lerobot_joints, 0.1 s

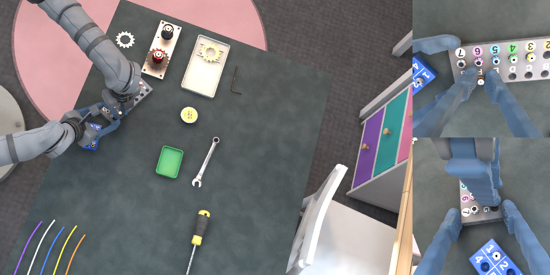R joints 42 13 -54 69 83 -56 -24, 627 79 23, 27 69 -67, 93 -36 0, 59. L joints 54 4 -41 49 73 -115 29, 657 110 28, 0 0 -100, 59 81 0, 10. Camera 875 -466 1576, 3 37 -93, 91 37 18
{"right_j1.pos": 42.1, "right_j2.pos": 12.8, "right_j3.pos": -54.1, "right_j4.pos": 68.9, "right_j5.pos": 82.6, "right_j6.pos": -56.1, "right_j7.pos": -24.3, "right_grip.pos": 47, "left_j1.pos": 54.5, "left_j2.pos": 4.0, "left_j3.pos": -41.3, "left_j4.pos": 49.2, "left_j5.pos": 72.9, "left_j6.pos": -115.0, "left_j7.pos": 29.1, "left_grip.pos": 8}

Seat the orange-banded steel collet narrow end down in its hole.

{"right_j1.pos": 42.1, "right_j2.pos": 12.8, "right_j3.pos": -54.1, "right_j4.pos": 68.9, "right_j5.pos": 82.6, "right_j6.pos": -56.1, "right_j7.pos": -24.3, "right_grip.pos": 43, "left_j1.pos": 54.5, "left_j2.pos": 3.9, "left_j3.pos": -41.3, "left_j4.pos": 49.1, "left_j5.pos": 72.9, "left_j6.pos": -115.0, "left_j7.pos": 29.1, "left_grip.pos": 8}
